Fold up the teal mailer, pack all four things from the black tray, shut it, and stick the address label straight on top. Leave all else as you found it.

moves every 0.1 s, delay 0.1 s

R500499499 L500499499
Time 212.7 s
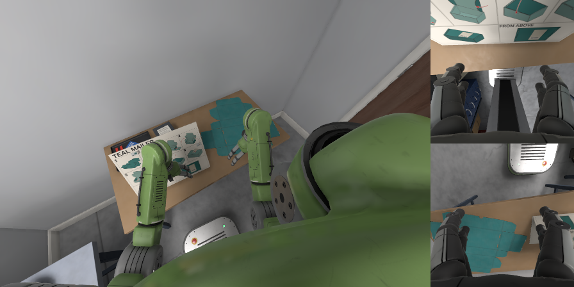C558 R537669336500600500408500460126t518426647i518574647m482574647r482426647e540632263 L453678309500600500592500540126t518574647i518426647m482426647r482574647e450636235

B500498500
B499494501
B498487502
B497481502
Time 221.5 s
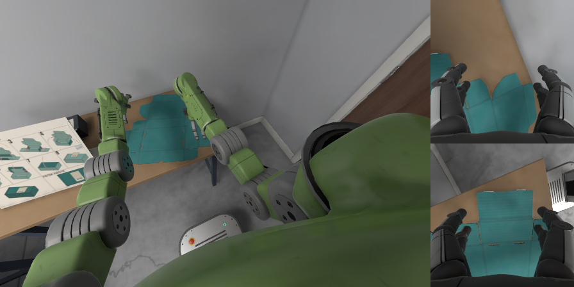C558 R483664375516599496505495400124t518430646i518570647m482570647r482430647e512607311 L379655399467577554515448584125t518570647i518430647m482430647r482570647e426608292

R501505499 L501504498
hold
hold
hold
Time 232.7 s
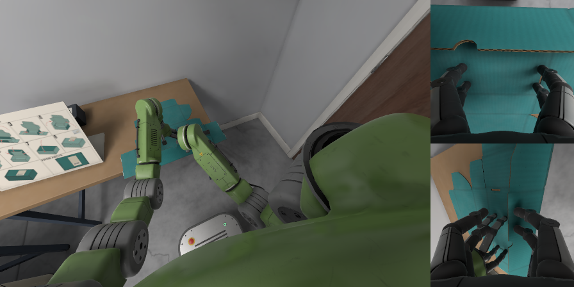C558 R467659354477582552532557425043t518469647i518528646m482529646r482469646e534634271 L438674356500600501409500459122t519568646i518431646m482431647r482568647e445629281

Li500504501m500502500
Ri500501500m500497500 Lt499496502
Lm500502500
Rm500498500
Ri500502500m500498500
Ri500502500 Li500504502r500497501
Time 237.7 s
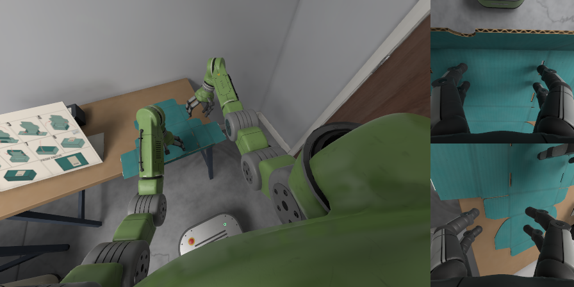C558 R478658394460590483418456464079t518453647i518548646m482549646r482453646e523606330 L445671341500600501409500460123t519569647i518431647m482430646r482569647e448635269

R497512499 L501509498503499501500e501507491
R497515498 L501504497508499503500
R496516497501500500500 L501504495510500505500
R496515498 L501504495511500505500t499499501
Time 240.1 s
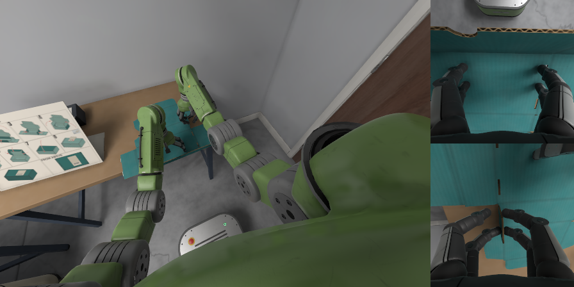C558 R465663385490599497409489459010t518478644i518505640m482506640r482492642e509610322 L445673343504600494409501459121t519569647i518432647m482430646r482573645e447633272

R502505495515501500500t500512496i500481491m500480491 Lt500501500r500494503
R504507498517500503500t500506499i500483492 Li500498499r500493503
R505509498516500503500i500486493r500527486 Lm500502502
R503508498510500502500m500481489 Lr500492504
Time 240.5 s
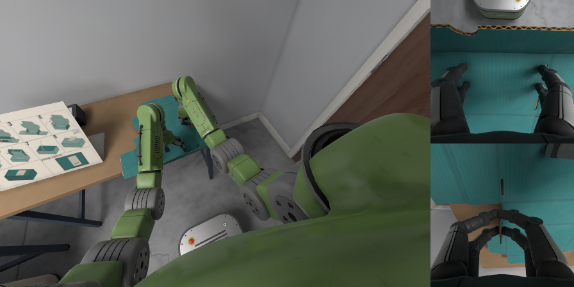C558 R466663385490597522409499459000t518488641i518497638m482504641r482491644e511621310 L445673343504600492409501459123t519569647i518431647m482430646r482573645e447631274

R501507499
L499514498r500492503
Rt500507497 Lr500491503
hold
Lr500490503
hold
Rt500499500i500497499m500489495r500518492 Lr500489503
Rt500492502i500506503m500498500r500509497 Lm500503501
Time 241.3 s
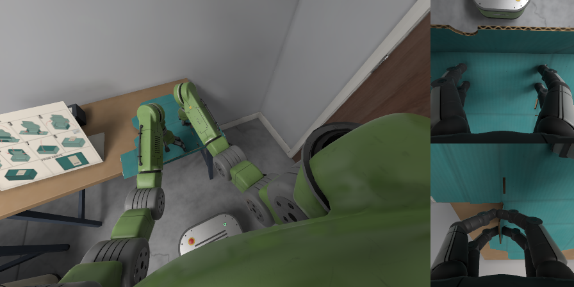C558 R467663385488595528409501460000t518486642i518497639m482504641r482491644e514625306 L445673343504600493409501459124t519570647i518430646m482430647r482572646e447631274

Rt500486504i500516507m500507504r500499501 Lr500489504
Ri500515506 Lr500488504
Rt500502500i500499499m500493497r500511496
Rt500516494i500480489m500479488r500523488 Lr500487504
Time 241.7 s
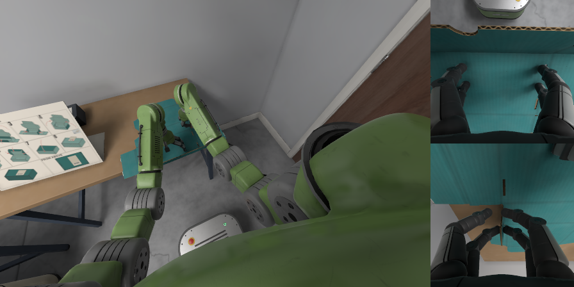C558 R467664384489596527409501459019t518474646i518508644m482509645r482490645e514626305 L445673343504600493409501459124t519570647i518430646m482430646r482572646e447631274

Rt500520492i500475485m500475484r500527484
Rt500513495i500483490m500477486r500525485 Lr500486504
Rt500504498i500495497m500481489r500520488
Rt500497501i500503502m500490495r500511494 Lr500485504
Rt500490503i500512506m500499500r500502499
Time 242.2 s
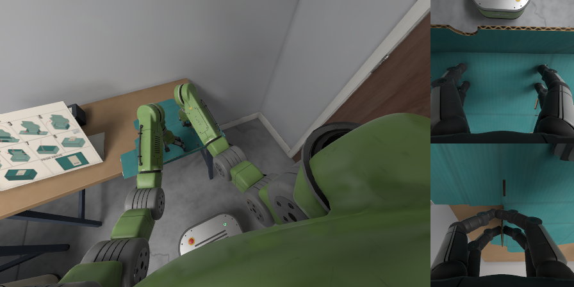C558 R467665384488596527409500459000t518485642i518496638m482507643r482493644e514626306 L445673343504600493409500459124t519570647i518430646m482429646r482572646e447631274

Rt500487503i500516507m500504501r500497501 Lm500504502r500485505
Rt500495502i500507504m500497499r500504499 L499514498r500484505
Rt500510497i500489494m500485492r500517492
Rt500520493i500476485m500475485r500526484 Lm500505502
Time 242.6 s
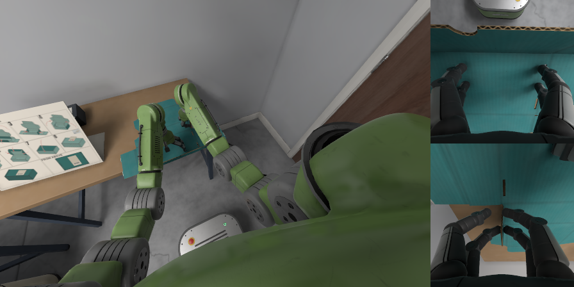C558 R467664384488596527409500459019t518474645i518508644m482509644r482491644e514626306 L445673343504600493409500459124t519570647i518430646m482429646r482572646e447631274

Ri500479487 Lr500483505
Rt500508497i500490494r500524485
Rt500501500i500498500m500485492r500516491
Rt500494502i500507504m500494498r500507497 Lr500482505
Rt500487504i500516507m500503502r500497501 Lm500506502
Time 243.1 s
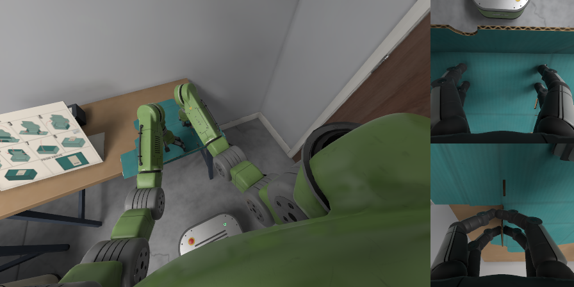C558 R467665384488596527409500459000t518484643i518496638m482507643r482493644e514626306 L445673343504600492409500459124t519570647i518430646m482429646r482572646e447631274

Rt500488503m500504502r500497501
Rt500501500i500499500m500492497r500509496 Lr500481505
Rt500516495i500481490m500479489r500522488 Lr500481504
Rt500520492i500475485m500475484r500526484
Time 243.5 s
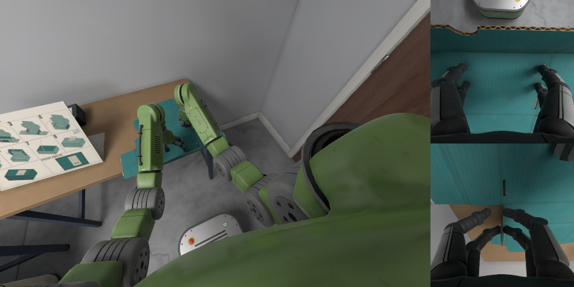C558 R467664384488596527409500459019t518474646i518509644m482508644r482491644e514626306 L445673343504600492409500459124t519570647i518430646m482429646r482572646e447631274

Rt500513494i500483489m500477485r500525485 Lr500480504
Rt500506497i500492495m500479487r500523486 Lm500507502
Rt500499501i500501501m500488494r500514493 Lr500480505
Rt500492503i500510505m500497499r500505498 Lm500508503
Rt500487504i500517508m500505502r500497502 Lr500479505
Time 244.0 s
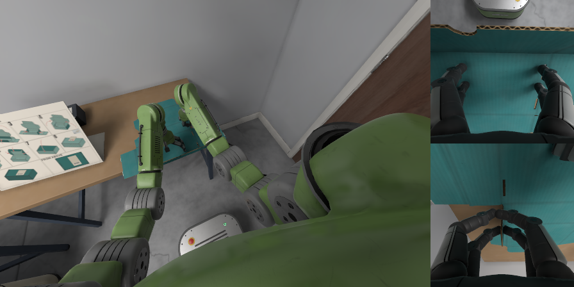C558 R467664384488596527409500459000t518485642i518496638m482506643r482493644e514626306 L445673343504600492409500459124t519570647i518430646m482429646r482571646e447631274

Ri500514506r500497501
Rt500503499i500497499m500492496r500509496 Lm500509503
Rt500516494i500480489m500479488r500522488 Lr500478506
Rt500520492i500475485m500475485r500526484
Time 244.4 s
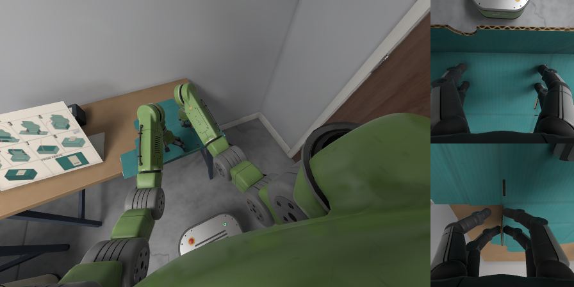C558 R467664384488596527409500459013t518477645i518506643m482507644r482492644e514626306 L445673343504600492409500459124t519570647i518430646m482429646r482571646e447631274

Rt500516494i500480488m500474485r500527484 Lm500509503
Rt500509498i500490496m500477488r500525487 Lm500509503
Rt500501500i500499501m500485494r500516493 Lm500510503r500477505
Rt500494502i500507504m500495499r500507498
Rt500484503i500510505m500491495r500508495 Lr500476505
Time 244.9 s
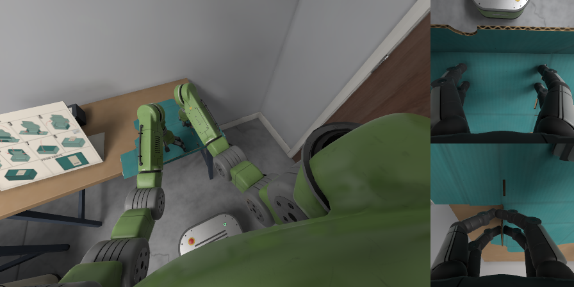C558 R467664384488596527409500459000t518485643i518496639m482507644r482493644e514626306 L445673343503600492409500459124t519570647i518430646m482429646r482572646e447631274

Rt500478504i500511505m500488494r500512494
Rt500480502i500511503
Ri500510502 Lm500511504
Ri500510502 Lr500475505
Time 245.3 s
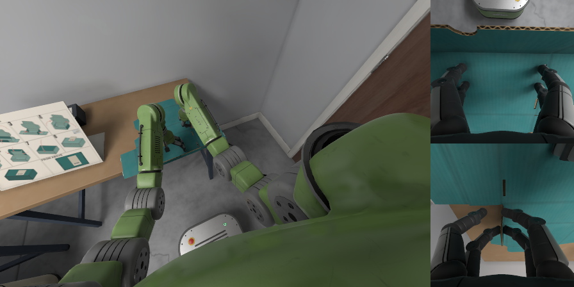C558 R467664384488596527409500459028t518463647i518507644m482507644r482492644e514626306 L445673343503600492409500459124t519570647i518430646m482429646r482571646e447631274

Rt500499500i500510502
Ri500510501 Lm500512504
Ri500509501 Lr500475505
hold
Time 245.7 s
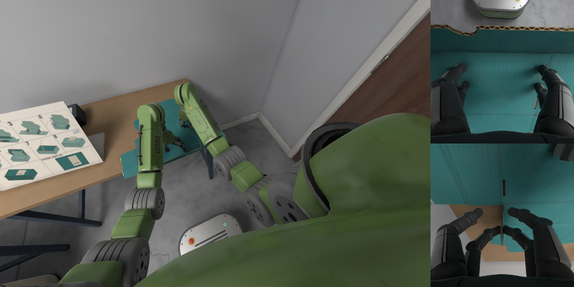C558 R467664384488596527409500459043t518459647i518518646m482507644r482492644e514626306 L445673343503600492409500459124t519570647i518430646m482429646r482571646e447631274

Lm500513504r500474505
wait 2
Lm500514504
hold
R499503503 Lr500473505
R499504504 Lm500515504
